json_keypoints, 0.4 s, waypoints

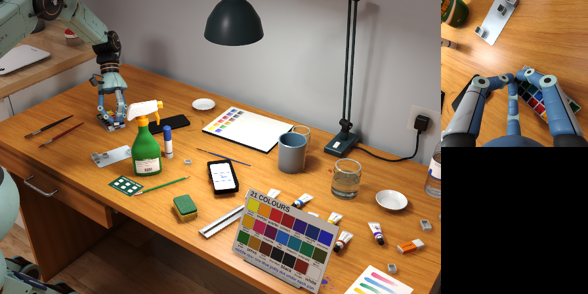R 490 2 786, -41 -44 -80, 20 81 -55, 8, tips 0 -10 144, 14 4 145, -12 3 145. Base. Camera -486 -1078 1615, 68 47 -56, 56 -83 -1
{"arm": {"points": [539.0, 54.7, 881.7, 486.7, -9.8, 793.9, 492.5, 13.2, 778.2], "thumb": [0.0, -9.5, 144.3], "index": [13.5, 4.1, 145.4], "middle": [-12.5, 3.4, 145.5]}, "base": [0.0, 0.0, 0.000]}

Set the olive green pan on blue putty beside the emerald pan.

{"arm": {"points": [519.1, 63.1, 881.9, 485.5, -4.8, 788.2, 491.1, 10.9, 777.1], "thumb": [0.0, -9.4, 143.9], "index": [6.6, 3.4, 142.6], "middle": [-5.7, 3.2, 142.8]}, "base": [-0.1, -0.1, 0.000]}
